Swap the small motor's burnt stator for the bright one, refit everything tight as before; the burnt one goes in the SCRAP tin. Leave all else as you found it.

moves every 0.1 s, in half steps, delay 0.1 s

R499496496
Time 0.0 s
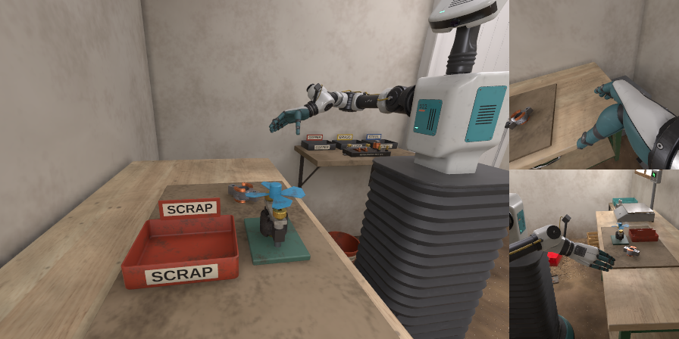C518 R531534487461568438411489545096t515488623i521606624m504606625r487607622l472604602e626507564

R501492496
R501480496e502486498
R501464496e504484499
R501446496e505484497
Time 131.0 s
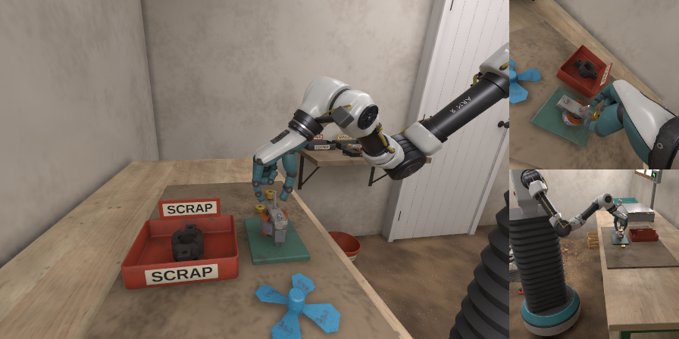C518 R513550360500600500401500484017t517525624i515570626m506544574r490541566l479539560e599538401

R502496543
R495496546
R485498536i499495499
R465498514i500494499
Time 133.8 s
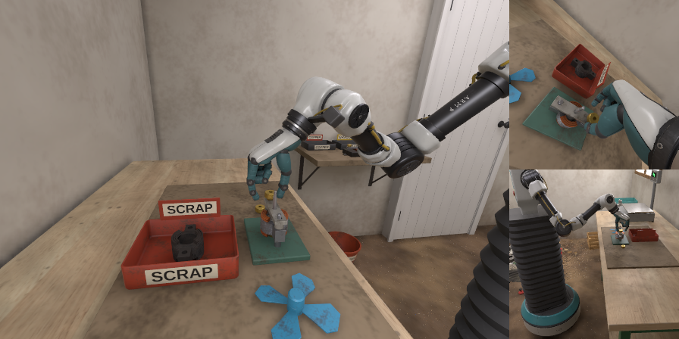C518 R509550360500600500401500484019t515522625i515570626m506544574r490541566l479539560e597538397

R539500521t501502500
R513496539t499500500
R498496544t498499500
R492498545i499496499
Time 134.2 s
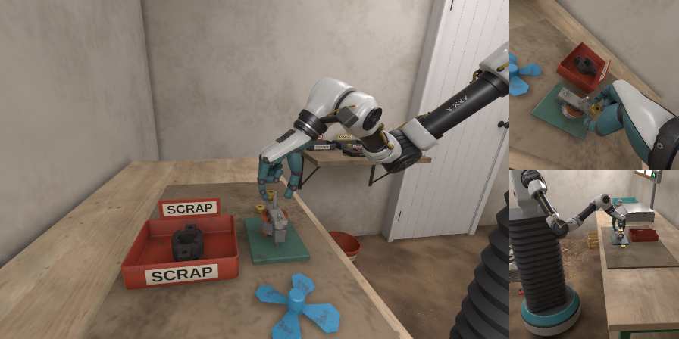C518 R513550365500600500401500484020t516524625i516576626m506544574r490541566l479539560e600534410

R472498527i499492499
R455496502i500494499
R466496473i500499500
R492496458
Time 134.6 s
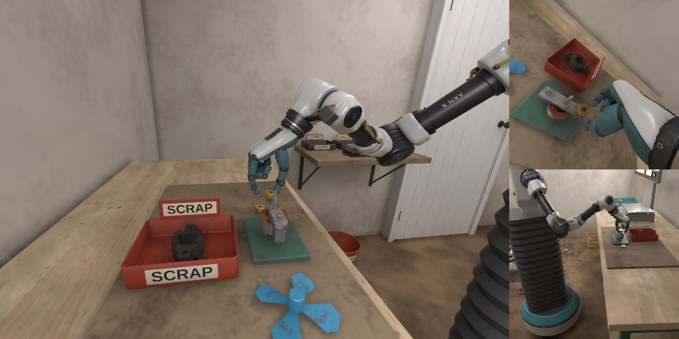C518 R506550368500600500401500484017t515524624i515569625m506544574r490541566l479539560e596533406

R507496452
R513496454t506502500
R532498469t509507500
R548498493t507508499
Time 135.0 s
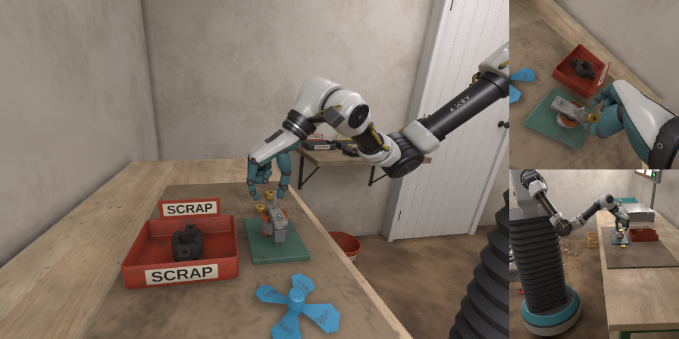C518 R509550360500600500401500484019t515522625i515570625m506544574r490541566l479539560e597538397

R539498521t501502500
R513496537t499500500
R498496544t498499500
R491498547
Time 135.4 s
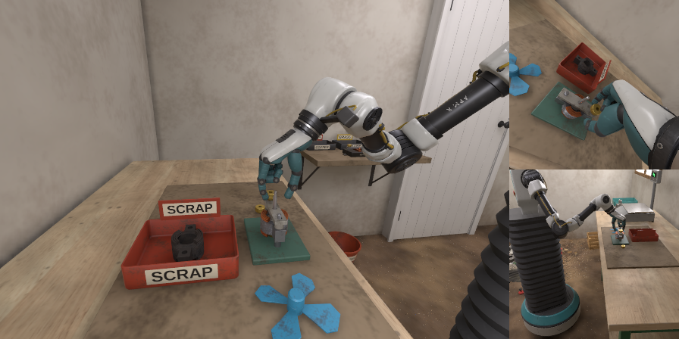C518 R513550365500600500401499484020t516524624i516576626m506544574r490541566l479539560e600534409

R474498530i499492499
R455496502i500494499
R466496473i500499500
R490496457
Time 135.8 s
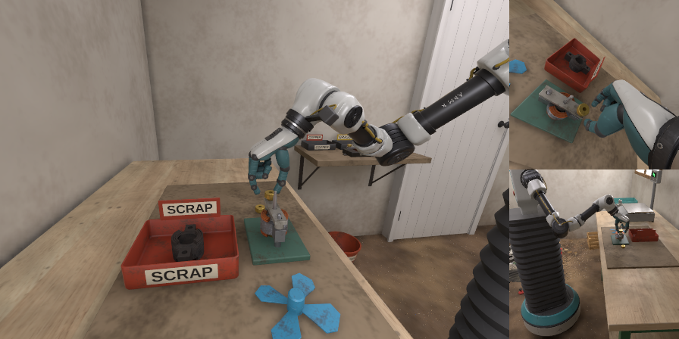C518 R506550368500600500401500484017t515524624i515569625m506544574r490541566l479539560e596533406

R507498452i500501500
R513496454
R532498469t508507500
R548498495t506508500
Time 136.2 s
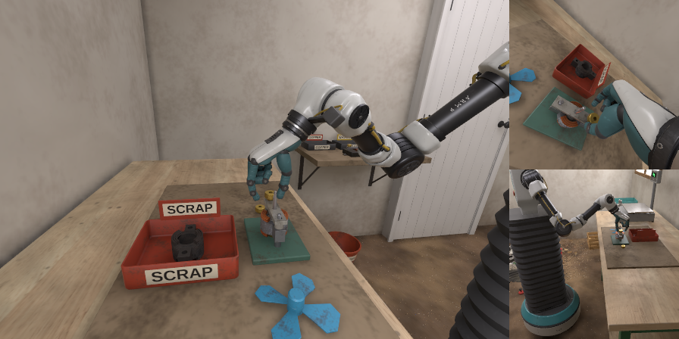C518 R509550360500600500401500484019t515522624i515570625m506544574r490541566l479539560e597538397

R537498521t501502500
R513496537t499500500
R498496544
R492498545t499499500
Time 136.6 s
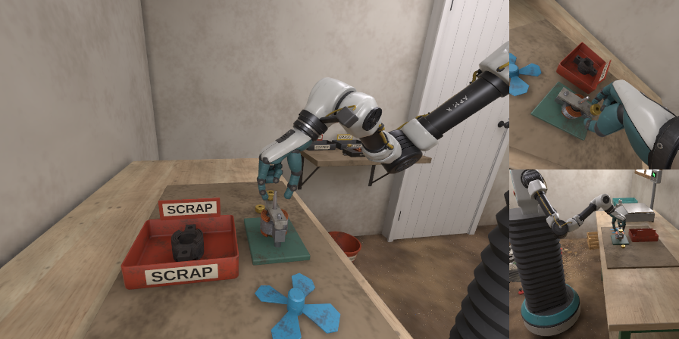C518 R513550365500600500401500484020t516525624i516576626m506544574r490541566l479539560e600534409

R474498530i499492499
R457496502
R466496473i500499500
R490496457
